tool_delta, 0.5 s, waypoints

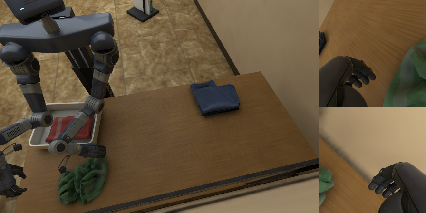R -652 858 91, 3 100 -7, 37 -7 -93, 45, tips 15 17 124, 21 77 125, 4 77 125, -12 77 122, -27 80 109. L -385 999 259, 1 98 20, -100 -1 8, 62, tips 15 -8 124, 21 -85 126, 4 -86 125, -13 -86 122, -28 -88 109. Base. Camera 1079, -1 86 50, 100 1 0

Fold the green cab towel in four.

R500500500500500500501t500500500i500500500m500500500r500500500l500500500 L495508515496497480499t500500500i500500500m500500500r500501500l500500500 B500500500
